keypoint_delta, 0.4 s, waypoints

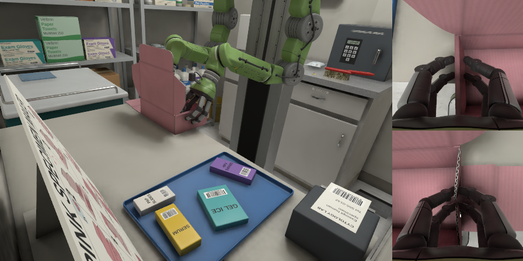R -147 375 943, -28 91 -32, -68 5 73, 0, tips 19 -7 146, 18 6 144, -18 7 145, -18 -5 145. L -9 350 772, -44 80 -41, -64 4 77, 14, tips 19 18 144, 18 -13 145, -18 -11 146, -18 20 144. Base. Camera 1279, 2 46 89, 100 -5 0

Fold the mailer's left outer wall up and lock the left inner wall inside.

R501515500504502500498503507t499523486i500468480m500467479r500533478 L500501506479468472461453474t500498500i500501500m500500500r500500500 B500500500
